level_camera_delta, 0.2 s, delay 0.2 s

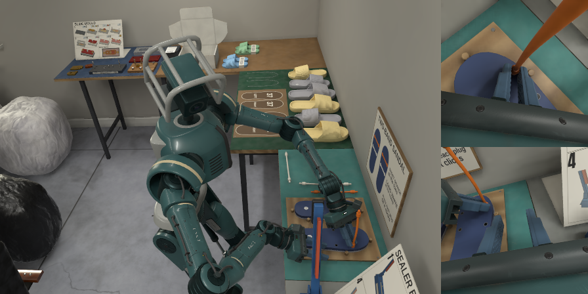R 246 989 725, 91 41 -10, -11 0 -99, 36. L 364 1044 799, 30 77 -56, -87 -1 -49, 12. Base. Camera 1088, -5 60 80, 100 9 0

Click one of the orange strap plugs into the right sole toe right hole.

R501501499500500500500 L500500501503500502488 B500500500
